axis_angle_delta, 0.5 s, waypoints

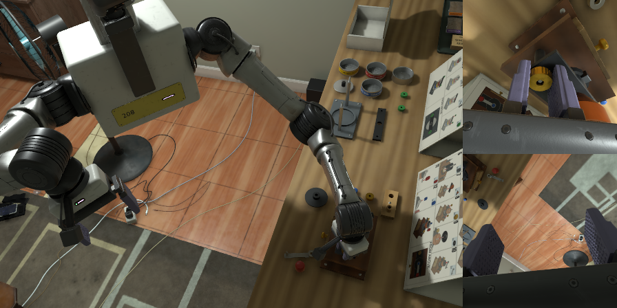R 521 -168 587, 18 19 -96, 4 -98 -18, 94. L 621 317 137, 0 0 -100, -100 10 0, 24. Camera 981 -41 1202, -60 17 -78, 42 90 -14

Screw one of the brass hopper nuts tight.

right position: 0.0 0.0 0.0
left position: 0.1 0.0 0.0; rotation: 0.00 0.00 -1.00 65.8; gripper: 0.0
